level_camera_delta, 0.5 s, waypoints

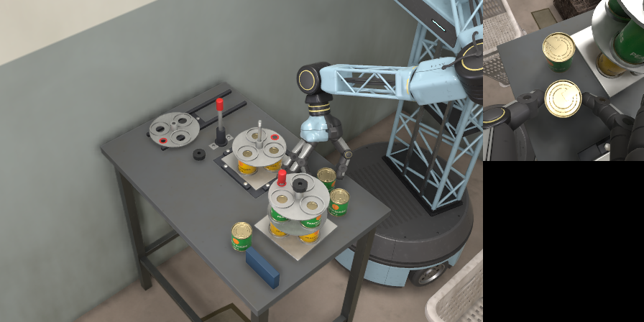R 236 1271 1163, 12 83 -54, -98 1 -21, 54, tips 0 -40 176, 30 123 158, 0 37 178, -30 124 157. Base. Camera 1324, 0 72 69, 100 0 0

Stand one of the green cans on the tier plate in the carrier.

R500501501500500500481t500516497i500490508m500476494r500490508 B500500500
